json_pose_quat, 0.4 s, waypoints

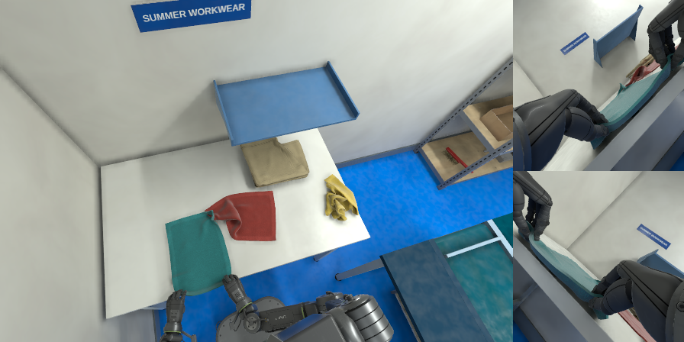R 342 45 25, 67 11 -73, 73 12 68, 0, tips 11 31 105, 17 41 105, 3 43 105, -11 38 103, -24 40 92. L 369 215 26, 61 -29 -73, -66 31 -68, 0, tips 13 -31 106, 19 -42 105, 4 -41 107, -10 -38 102, -23 -40 92. Base. Camera 213 36 1214, 40 -25 -88, -43 -90 6
{"right": {"position": [0.342, 0.045, 0.025], "rotation": [0.234, 0.603, 0.709, 0.279], "gripper": 0.000, "thumb": [0.011, 0.031, 0.105], "index": [0.017, 0.041, 0.105], "middle": [0.003, 0.043, 0.105], "ring": [-0.011, 0.038, 0.103], "little": [-0.024, 0.040, 0.092]}, "left": {"position": [0.369, 0.215, 0.026], "rotation": [0.194, -0.498, 0.787, -0.309], "gripper": 0.000, "thumb": [0.013, -0.031, 0.106], "index": [0.019, -0.042, 0.105], "middle": [0.004, -0.041, 0.107], "ring": [-0.010, -0.038, 0.102], "little": [-0.023, -0.040, 0.092]}, "base": [0.000, 0.000, 0.000]}

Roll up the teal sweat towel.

{"right": {"position": [0.353, 0.044, 0.044], "rotation": [0.157, 0.621, 0.737, 0.217], "thumb": [0.015, 0.048, 0.098], "index": [0.017, 0.031, 0.101], "middle": [0.004, 0.037, 0.103], "little": [-0.023, 0.041, 0.092]}, "left": {"position": [0.380, 0.213, 0.045], "rotation": [0.132, -0.503, 0.821, -0.236], "thumb": [0.014, -0.051, 0.098], "index": [0.017, -0.033, 0.102], "middle": [0.004, -0.034, 0.103]}}
